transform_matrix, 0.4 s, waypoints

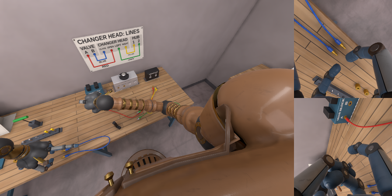R 618 160 224, 67 42 -61, -74 39 -55, 0, tips 0 24 140, 30 0 179, 0 -22 101, -30 0 179. L 411 470 99, 0 0 -100, -100 4 0, 24, tips 0 22 163, 146 0 157, 0 -21 163, -146 0 157. Base. Camera 100 -28 808, 52 -26 -81, -44 -90 0
right matrix: -0.009 -0.744 0.669 0.618 -0.821 0.387 0.420 0.160 -0.571 -0.545 -0.614 0.224; gripper: 0.000; thumb: 0.000 0.024 0.140; index: 0.030 0.000 0.179; middle: 0.000 -0.022 0.101; ring: -0.030 0.000 0.179
left matrix: -0.044 -0.999 0.003 0.411 -0.999 0.044 -0.004 0.470 0.004 -0.004 -1.000 0.099; gripper: 0.024; thumb: 0.000 0.022 0.163; index: 0.146 0.000 0.157; middle: 0.000 -0.021 0.163; ring: -0.146 0.000 0.157
base: 0.000 0.000 0.000

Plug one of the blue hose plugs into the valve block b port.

right matrix: -0.009 -0.743 0.669 0.619 -0.823 0.386 0.417 0.160 -0.568 -0.546 -0.615 0.223; thumb: 0.000 0.034 0.123; middle: 0.000 -0.024 0.106
left matrix: -0.045 -0.999 0.003 0.408 -0.999 0.045 -0.004 0.458 0.004 -0.003 -1.000 0.052; gripper: 0.025; thumb: 0.000 0.023 0.163; index: 0.146 0.000 0.158; middle: 0.000 -0.022 0.163; ring: -0.147 0.000 0.157
base: 0.001 0.000 0.000
